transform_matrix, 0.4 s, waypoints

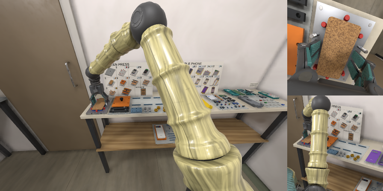R 831 -132 33, 0 0 -100, 52 85 0, 85. Base. Head -35 28. Camera 125 -52 432, 72 -50 -48, -57 -82 0
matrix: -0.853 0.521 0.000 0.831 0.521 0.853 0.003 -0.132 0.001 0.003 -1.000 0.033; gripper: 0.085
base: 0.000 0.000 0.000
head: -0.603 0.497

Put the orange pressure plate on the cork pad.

matrix: -0.853 0.521 0.001 0.831 0.521 0.853 0.002 -0.133 0.000 0.002 -1.000 0.039; gripper: 0.081
